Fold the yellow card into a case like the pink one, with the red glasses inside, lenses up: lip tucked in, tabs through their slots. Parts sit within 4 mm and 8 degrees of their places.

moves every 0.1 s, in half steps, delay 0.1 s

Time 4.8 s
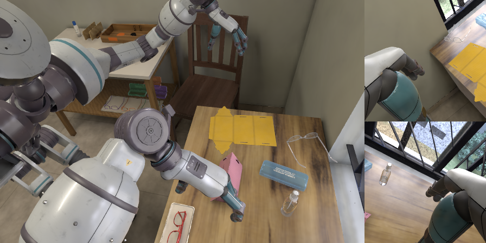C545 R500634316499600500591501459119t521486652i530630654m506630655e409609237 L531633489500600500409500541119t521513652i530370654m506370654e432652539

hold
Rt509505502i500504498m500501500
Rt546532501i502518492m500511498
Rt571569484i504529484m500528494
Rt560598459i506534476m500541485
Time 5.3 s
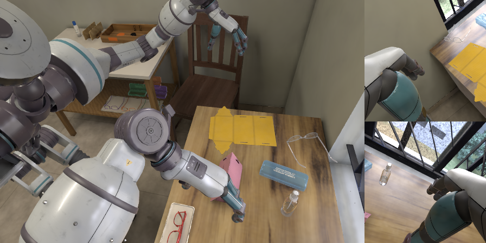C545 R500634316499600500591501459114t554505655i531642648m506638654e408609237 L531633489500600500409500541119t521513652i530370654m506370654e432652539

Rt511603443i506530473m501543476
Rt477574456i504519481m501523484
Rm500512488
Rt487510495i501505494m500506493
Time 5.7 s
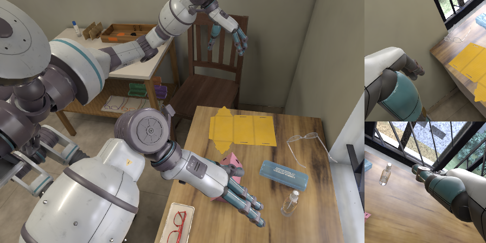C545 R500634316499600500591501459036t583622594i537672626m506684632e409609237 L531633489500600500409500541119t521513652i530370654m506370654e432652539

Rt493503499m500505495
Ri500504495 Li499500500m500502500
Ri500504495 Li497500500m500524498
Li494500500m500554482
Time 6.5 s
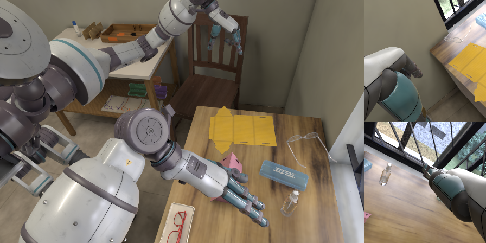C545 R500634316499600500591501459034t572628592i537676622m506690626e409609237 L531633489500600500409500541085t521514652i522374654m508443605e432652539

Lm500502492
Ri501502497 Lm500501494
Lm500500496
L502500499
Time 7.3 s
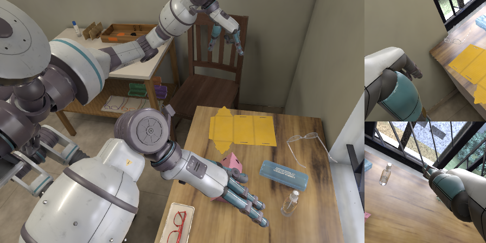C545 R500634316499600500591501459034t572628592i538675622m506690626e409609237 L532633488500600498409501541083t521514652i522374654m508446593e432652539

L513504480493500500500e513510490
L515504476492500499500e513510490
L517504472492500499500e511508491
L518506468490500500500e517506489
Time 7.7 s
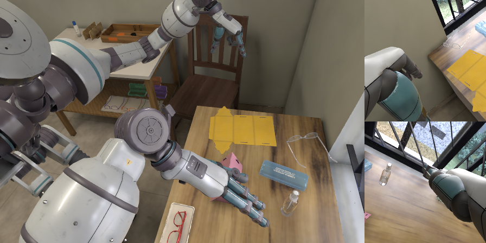C545 R500634316499600500591501459034t572628592i538675622m506690626e409609237 L535634483500600494409503541083t521514652i522374654m508446593e434653538

L520504464489500499500e516510488
L522504460489502499500e519508488
L524504456487502500500e520508487
L525504453486500501500e523508485
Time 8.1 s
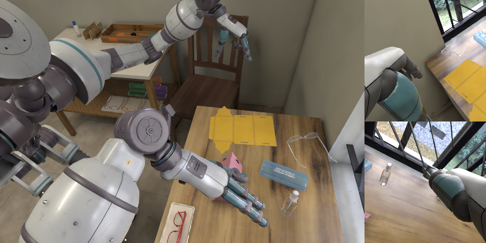C545 R500634316499600500591501459034t572628592i538675622m506690626e409609237 L539635475500599486409506542083t521514652i522374654m508446593e438654535

L525502451484500499500e522510483
L527500447484500499500e525506483
L527498444484502499500e528506481
L527498439483502501500e530506480
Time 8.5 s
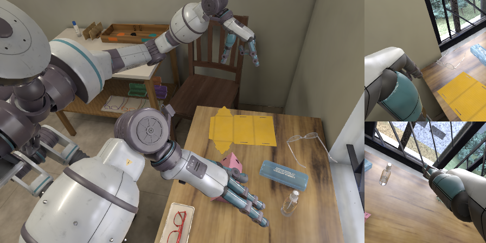C545 R500634316499600500591501459034t572628592i538675622m506690626e409609237 L545635464500597476409510541083t521514652i522374654m508446593e443655532

L527498437483502501500e529508478
L527498434483502501500e530506477
L526496432484502502500e532506476
L522498430484502502500
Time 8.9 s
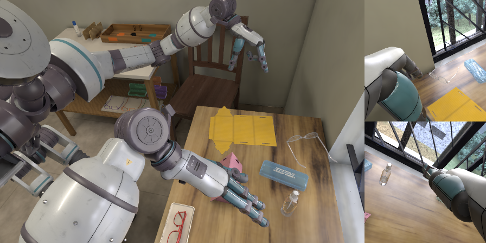C545 R500634316499600500591501459034t572628592i538675622m506690626e409609237 L550634450498594465410513541083t521514652i522374654m508446593e449655528

L521498429487504503500
L520502427488506501500
L518504425490508503500e538500471
L516508425491510504500e537502469
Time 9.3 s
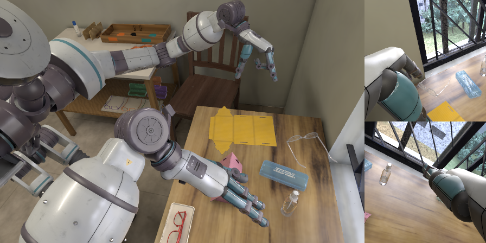C545 R500634316499600500591501459034t572628592i538675622m506690626e409609237 L555634435494590457411515544083t521514652i522374654m508446593e457655523

L513506425494512505500e538496468
L510508424497512502500e538494468
L507510424498512501500e538492468
L504510424500514503500e539492465
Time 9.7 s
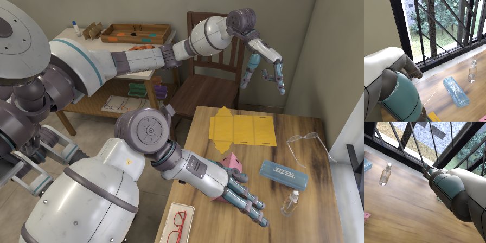C545 R500634316499600500591501459034t572628592i538675622m506690626e409609237 L557635419488589456415513551083t521514652i522374654m508446593e465654516

L503506425500514503500e539488465
L503506425501514502500e539484465
L501506426501514502500e537480466
L500502427503514500500e537478466
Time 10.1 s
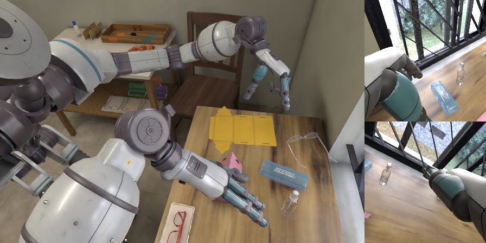C545 R500634316499600500591501459034t572628592i538675622m506690626e409609237 L557637403481589458420511559083t521514652i522374654m508446593e474651509

L496502430504514502500e537474466
L495502431506512501500e536472468
L497500434504512499500e533470467
L497498437504512499500e531470468
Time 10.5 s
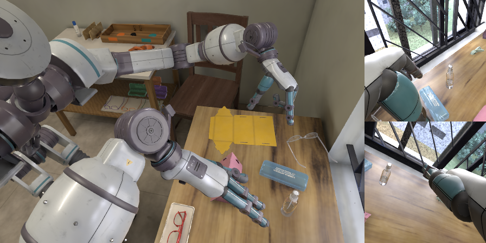C545 R500634316499600500591501459034t572628592i538675622m506690626e409609237 L557637389476590464426508567083t521514652i522374654m508446593e482646501

L496496442504512499500e530466470
L497498447506510498500e528466471
L497498450506510498500e527464472
L495498454509508498500e525464473
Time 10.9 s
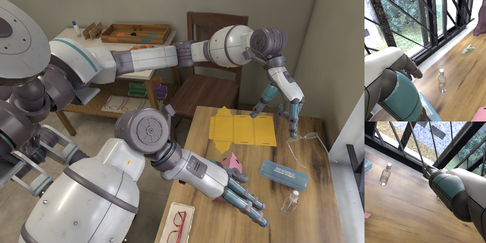C545 R500634316499600500591501459034t572628592i538675622m506690626e408609237 L556637377474592470433505574083t521514652i522374654m508446593e488639495

L496496458509508498500e522462476
L497496460508508497500e520462477
L498496464508506497500e519464478
L500498470508506497500e517464479
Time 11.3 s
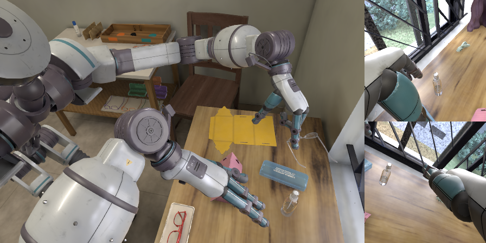C545 R500634316499600500591501459034t572628592i538675622m506690626e409609237 L555637368474594477437502578083t521514652i522374654m508446593e493631489

L501496474506506498500e514464482
L499496476506504498500e512466483
L499496478508504497500e511468484
L501496482508504497500e511468484
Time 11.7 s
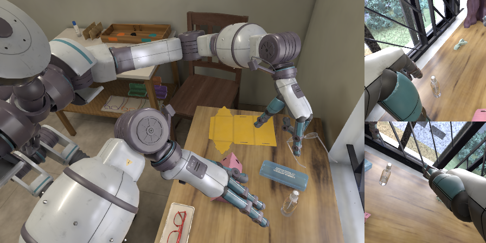C545 R500634316499600500591501459034t572628592i538675622m506690626e409609237 L555636363474595483440498580083t521514652i522374654m508446593e496624485

L503496485506504498500e507468490
L501496489505502496500e507472490
L500496490505502496500e506478491
L501496492e506480491
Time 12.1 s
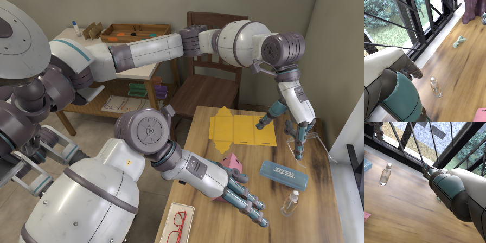C545 R500634316499600500591501459034t572628592i538675622m506690626e409609237 L555635360476596488442496581083t521514652i522374654m508446593e498618482

L502498493504502499500e504484492
L502498493e504486492
L501498494503500498500e502488496
Le500490500
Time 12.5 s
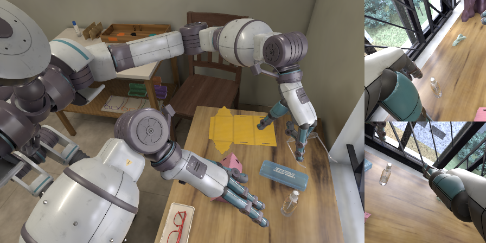C545 R500634316499600500591501459034t572628592i538675622m506690626e409609237 L556635359477597491443494582083t521514652i522374654m508446593e499614480

hold
hold
hold
L502500499
hold
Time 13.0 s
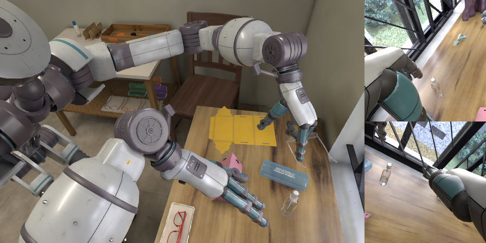C545 R500634316499600500591501459034t572628592i538675622m506690626e408609237 L556635359478597491443494582083t521514652i522374654m508446593e499613480

hold
B497502504
B490508515
B481515530
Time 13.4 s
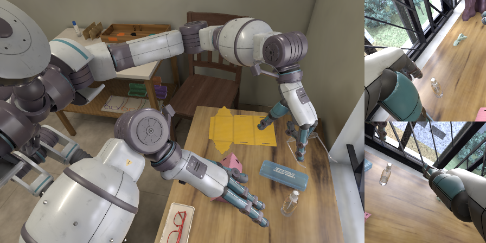C545 R500634316499600500591501459034t572628592i538675622m506690626e409609238 L556635359478597491443494582083t521514652i522374654m508446593e499613481

B471522544
B463528555
B459531561
B458532563
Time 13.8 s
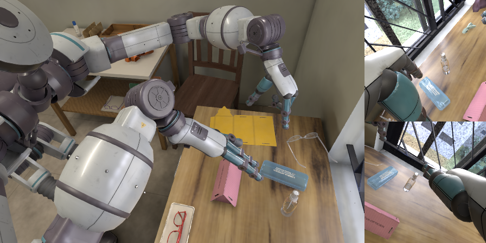C545 R502634346499600501595501470034t572628592i538675622m506690626e420609258 L552635395479597489433494574083t521514652i522374654m508446593e482613509

B459530561
B463527555
B470522545
B479516532
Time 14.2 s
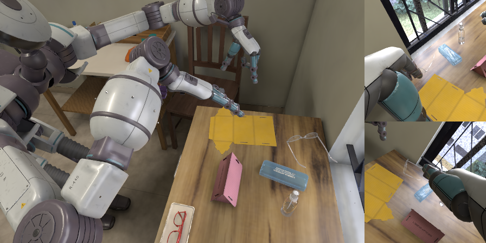C545 R497634393499600500599501487034t572628592i538675622m506690626e432609291 L538635450481597485421495562083t521514652i522374654m508446593e449613550

B489508517
hold
hold
hold
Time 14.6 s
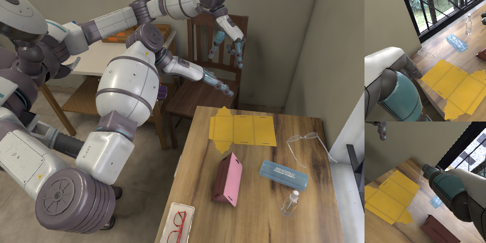C545 R493633410499600499600500493034t572628592i538675622m506690626e435609303 L530634469483597483418495557083t521514652i522374654m508446593e435613563

hold
hold
hold
hold
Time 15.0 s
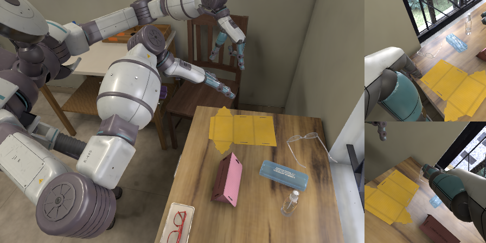C545 R494634408499600500600501493034t572628592i538675622m506690626e435609303 L531635468482597484418494557083t521514652i522374654m508446593e436613562

hold
hold
hold
hold
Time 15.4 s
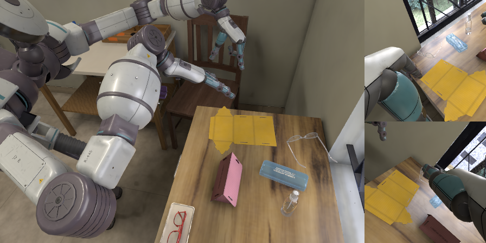C545 R494634408499600500600501493034t572628592i538675622m506690626e435609303 L531635467482597484418494557083t521514652i522374654m508446593e436613562

Le495482506
Le493464508
Le492456506
Le492458506
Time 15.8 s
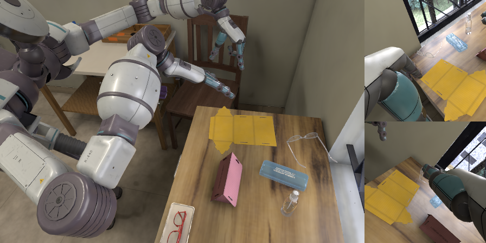C545 R494634408499600500600501493034t572628592i538675622m506690626e435609303 L531635468482597484418494557083t521514652i522374654m508446593e435610563

Le492460506
Le492462506
Re500496500 Le491460502
hold
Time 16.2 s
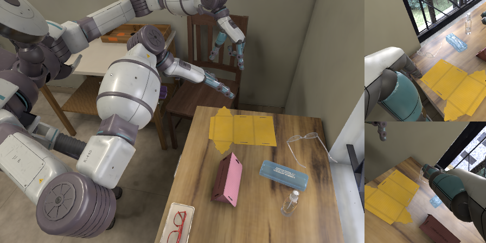C545 R494634408499600500600501493034t572628592i538675622m506690626e435609303 L531635467482597484418494557083t521514652i522374654m508446593e434601564

hold
hold
hold
hold
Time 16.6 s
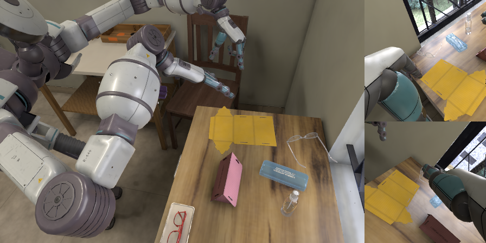C545 R494634408499600500600501493034t572628592i538675622m506690626e435609303 L531635468482597484418494557083t521514652i522374654m508446593e433598564

R501512504498498501500 L500510500t500499500i500502500
R502528509497496502500 L499524498t500496501i500505500
R505556514492492506500 L500546497t500493501i500507500
R507576520488488507500 L503562498t500490501i500506499e500520503
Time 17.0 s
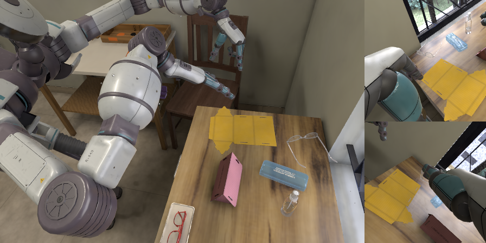C545 R494636409498600499600502494034t572628592i538675622m506690626e436610304 L531637467482597484418494557078t522512652i522381656m508446593e433599564

R511592524486486508500 L505572496500502500500t500489500i500506498e501522502
R511596527486486508500e518530527 L504566495t500490500i500506499e503522500
R508600527487484510500e518532529 L499554496t500490500i500508500e502520499
R508598527486484508500e517532532 L500532497t500490500i500509496
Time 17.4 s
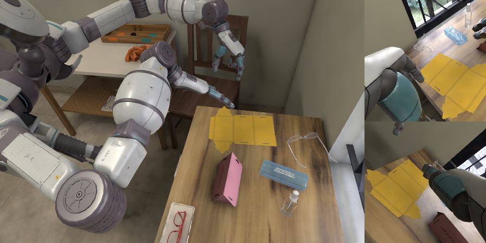C545 R495651413494599490600507502034t572628592i538675622m506690626e439616309 L532648467482597484418494557063t522500653i522388655m508446593e434604564

R508602527487484510500e517538532 L499516498t500490497i500510490
R508600527486486508500e518538537 L500506500t501490491i502509485
R508594527488486507500e517534535 Lt502489483i503509485
R505584524488486507500 Lt502491484i502509491
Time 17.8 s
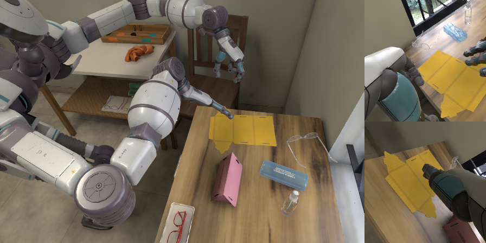C545 R497675418488597478598516513034t572628592i538675622m506690626e443623316 L532655466482597484418494557040t522485650i523403644m508446593e434605564

R507562515492490506500 Lt501493490i501509497
R504542512495494504500 Lt500493496
R502520506 Lt500491499i501505500
R500506503 Lt500501501i501502499m500500499
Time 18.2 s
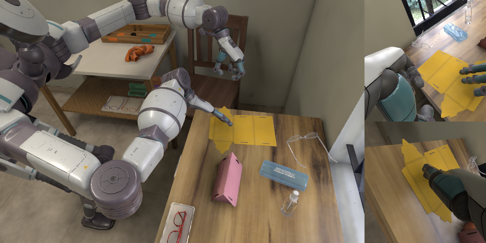C545 R498689422485594470596521519034t572628592i538675622m506690626e445629322 L532655466482597484418494557023t524474634i525415636m508446593e434606564

Lt501495498i502509497m500500497
Lt500500499i500501500m501500500
Lt500496499m500500501
Li499500500m500500501
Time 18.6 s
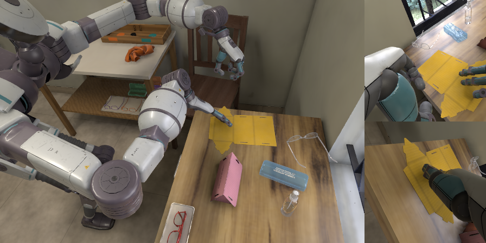C545 R498689422485594470596521519034t572628592i538675622m506690626e446629322 L532655466482597484418494557015t525468633i527421634m509446591e434606564

R498510501 Lt500500501i500499500
R498522501 Lt500499500i500499500
R500530503
R500528503
